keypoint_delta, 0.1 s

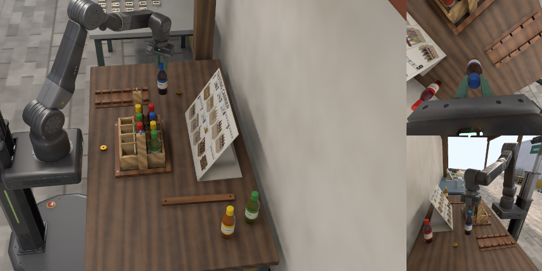R -142 1284 1717, 0 100 0, -91 0 41, 25. Base. Camera 1500, 3 71 70, 100 -4 0

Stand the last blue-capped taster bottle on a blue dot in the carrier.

R495463461477499509522499489 B500500500
